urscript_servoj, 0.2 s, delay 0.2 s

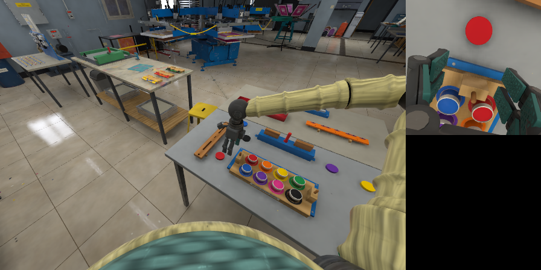R joints 118 48 54 122 98 68 17, 619 -195 121, 0 0 -100, 76 -65 0, 76. Torso joints 686. Base. Head -4 43. Camera 133 -7 679, 72 -6 -69, -8 -100 0
servoj([2.0529, 0.8428, 0.9403, 2.1289, 1.7152, 1.1940, 0.2885])
rq_move(82)
set_torso([0.686])
set_base([0.000, 0.000, 0.0000])
set_head([-0.0775, 0.7579])

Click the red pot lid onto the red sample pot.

servoj([1.9496, 0.7212, 0.9324, 2.0459, 1.6603, 1.1013, 0.3433])
set_base([0.000, 0.000, 0.0003])
set_head([-0.0759, 0.7579])
